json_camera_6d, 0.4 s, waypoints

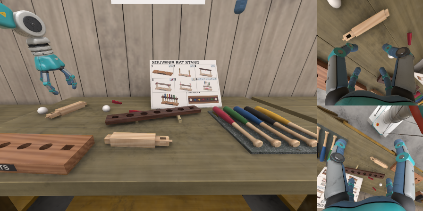R 117 -140 119, -2 94 35, -97 -10 22, 126, tips 0 -73 123, 72 0 123, 0 72 123, -72 0 123. L -404 -78 477, 5 83 56, -6 -56 83, 75, tips 0 45 123, 44 0 123, 0 -44 123, -44 0 123. Base. Head 13 20. Camera 232, 0 -94 -34
{"right": {"position": [0.117, -0.140, 0.119], "rotation": [-0.238, 0.337, -0.911, -0.971, -0.099, 0.217], "gripper": 0.126, "thumb": [0.000, -0.073, 0.123], "index": [0.072, 0.000, 0.123], "middle": [0.000, 0.072, 0.123], "ring": [-0.072, 0.000, 0.123]}, "left": {"position": [-0.404, -0.078, 0.477], "rotation": [-0.997, 0.073, -0.019, -0.056, -0.555, 0.830], "gripper": 0.075, "thumb": [0.000, 0.045, 0.123], "index": [0.044, 0.000, 0.123], "middle": [0.000, -0.044, 0.123], "ring": [-0.044, 0.000, 0.123]}, "base": [0.000, 0.000, 0.000], "head": [0.235, 0.350]}

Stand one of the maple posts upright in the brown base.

{"right": {"position": [0.117, -0.140, 0.119], "rotation": [-0.238, 0.337, -0.911, -0.971, -0.099, 0.217], "gripper": 0.126, "thumb": [0.000, -0.073, 0.123], "index": [0.072, 0.000, 0.123], "middle": [0.000, 0.072, 0.123], "ring": [-0.072, 0.000, 0.123]}, "left": {"position": [-0.464, -0.031, 0.540], "rotation": [-0.853, 0.361, -0.378, -0.518, -0.497, 0.696], "gripper": 0.076, "thumb": [0.000, 0.046, 0.124], "index": [0.045, 0.000, 0.123], "middle": [0.000, -0.045, 0.123], "ring": [-0.045, 0.000, 0.123]}, "base": [0.000, 0.000, 0.000], "head": [0.235, 0.350]}
